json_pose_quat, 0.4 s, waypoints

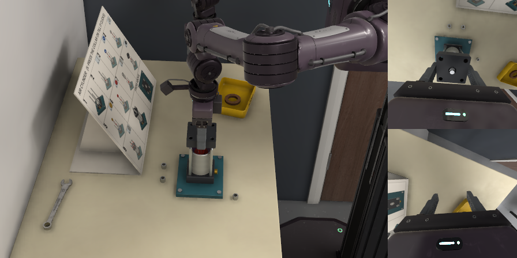R 448 -284 934, 0 0 -100, -91 -43 0, 70. L 439 158 1003, 0 0 -100, 0 -100 0, 72. Base. Camera 424 1305 1995, 2 -76 -65, -100 -4 2
{"right": {"position": [0.448, -0.284, 0.934], "rotation": [0.001, -0.844, 0.536, 0.000], "gripper": 0.070}, "left": {"position": [0.439, 0.158, 1.003], "rotation": [0.000, 1.000, 0.002, 0.000], "gripper": 0.072}, "base": [0.000, 0.000, 0.000]}

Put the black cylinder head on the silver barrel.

{"left": {"position": [0.439, 0.159, 0.982], "rotation": [0.001, 1.000, 0.002, 0.000], "gripper": 0.062}}
